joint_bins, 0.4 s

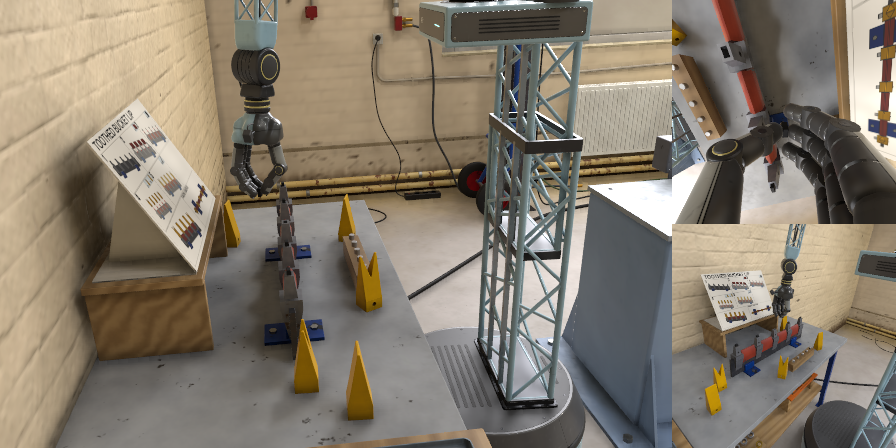R joints -11 57 5 117 -39 4 64, 593 146 220, 5 4 -100, 98 -20 5, 4, tips 0 -13 176, 30 8 178, 0 14 179, -30 8 178. Torso joints 830. Camera 425 1503 660, -1 -93 -37, -100 2 -4

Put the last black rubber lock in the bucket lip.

82 124 113 137 100 119 156 0 128 128 128 128 128 128 128 127 128 128 128 128 128
